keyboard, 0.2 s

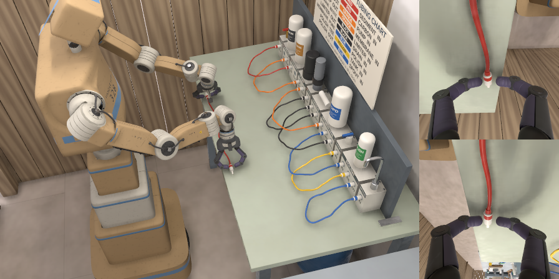R -10 1420 1118, 7 94 -33, 98 0 19, 22, tips 0 -19 130, 0 19 130. L -112 1420 1548, -9 91 40, -97 0 -22, 22, tips 0 19 130, 0 -19 131. Base. Camera 1428, -5 74 67, 100 7 0

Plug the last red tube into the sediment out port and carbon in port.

R> a1 f8 thumb 0 -2 1 index 0 2 2 L> f8
